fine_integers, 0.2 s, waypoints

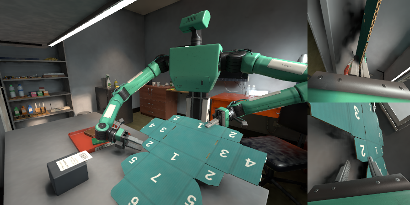R 590 -120 61, -29 91 -29, 36 39 85, 48. L 396 164 143, 77 -56 -30, 31 -7 95, 3. Base. Camera 1099 256 429, -84 -48 -23, -49 87 -2
58969,-12014,6077,-1874,-22007,-15131,4766,39600,16404,14327,16434,9727,5630,264,0,0,0

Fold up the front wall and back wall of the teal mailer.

58515,-9208,6480,-1885,-21996,-15147,4766,39617,16392,14337,16412,9715,5626,0,9,12,0
